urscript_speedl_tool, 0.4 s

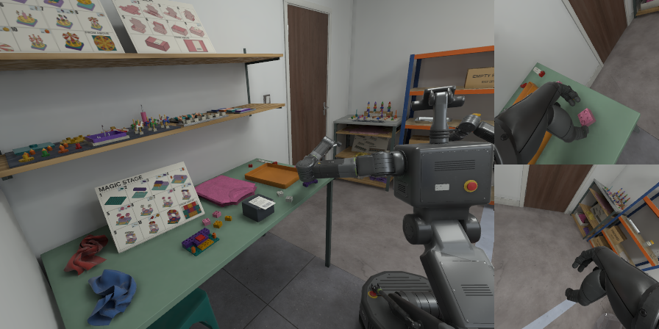R 1099 515 1309, 0 100 0, 8 0 100, 44, tips 15 17 125, 24 76 125, 6 76 125, -10 40 66, -21 39 60. L 419 600 1469, 0 100 0, 32 0 -95, 52, tips 15 -13 124, 24 -81 126, 6 -80 126, -10 -40 66, -22 -39 60. Base. Camera 648, -3 34 94, 100 9 0

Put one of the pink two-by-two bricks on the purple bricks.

speedl(in_tool([0.000, 0.000, 0.000, 0.00, 0.00, 0.00]), a=5) # right
rq_move(138) # right
set_thumb([0.000, 0.000, 0.000]) # right
set_index([0.000, 0.000, 0.000]) # right
set_middle([0.000, 0.000, 0.000]) # right
set_ring([0.000, 0.000, 0.000]) # right
set_little([0.000, 0.000, 0.000]) # right
speedl(in_tool([0.000, 0.000, 0.004, 0.00, 0.00, 0.00]), a=5) # left
rq_move(117) # left
set_thumb([0.000, 0.000, 0.000]) # left
set_index([0.000, 0.000, 0.000]) # left
set_middle([0.000, 0.000, 0.000]) # left
set_ring([0.000, 0.000, 0.000]) # left
set_little([0.000, 0.000, 0.000]) # left
set_base([0.000, 0.000, 0.000])
